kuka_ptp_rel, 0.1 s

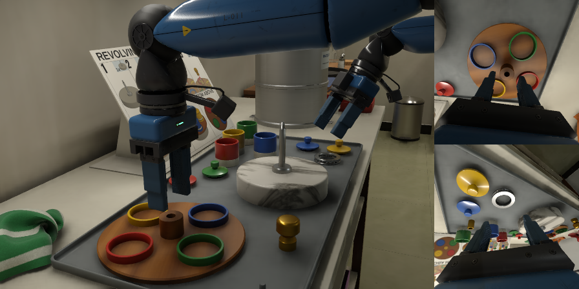R joints 13 -17 102 29 -65 -59, 413 -190 86, 44 35 -83, -62 79 1, 70. L joints 2 23 62 0 -84 -7, 566 235 81, 0 -1 -100, 7 100 -1, 47. Torso joints 830. Base. Camera 272 687 324, 41 -86 -30, -91 -42 -3

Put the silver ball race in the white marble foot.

R: PTP_REL {A1 0.01, A2 0.23, A3 -1.15, A4 0.21, A5 0.79, A6 -0.49}
L: PTP_REL {A1 -0.01, A2 0.05, A3 -0.09, A4 0.00, A5 0.03, A6 0.01}
